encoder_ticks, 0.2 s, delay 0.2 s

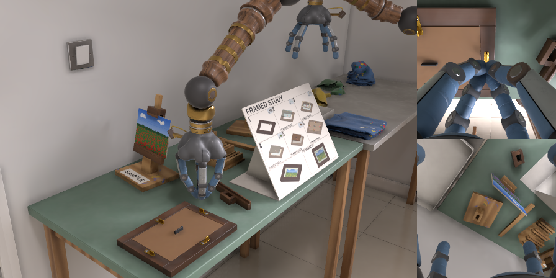R joints 37 64 -65 97 65 -115 -41, 717 -195 1131, 0 0 -100, 0 100 0, 195, tips 0 -110 179, 109 0 179, 0 109 179, -109 0 179. L joints -3 88 126 96 -83 -54 44, 541 590 865, 0 0 -100, 77 -64 0, 3, tips 0 10 181, 11 -1 181, 0 -12 180, -11 -1 181. Torso joints 456. Base. Camera -210 1306 1433, 66 -65 -37, -70 -71 0
2466,2778,1309,3153,2783,734,1578,195,0,-110,179,109,0,179,0,109,179,-109,0,179,2019,3053,3485,3138,1101,1432,2549,3,0,10,181,11,-1,181,0,-12,180,-11,-1,181,456,0,0,2048

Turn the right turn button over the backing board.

2466,2778,1309,3153,2783,735,1578,195,0,-110,179,109,0,179,0,109,179,-109,0,179,2022,3038,3489,3124,1108,1436,2552,0,0,2,177,3,-1,176,0,-5,176,-3,-1,176,456,0,0,2048
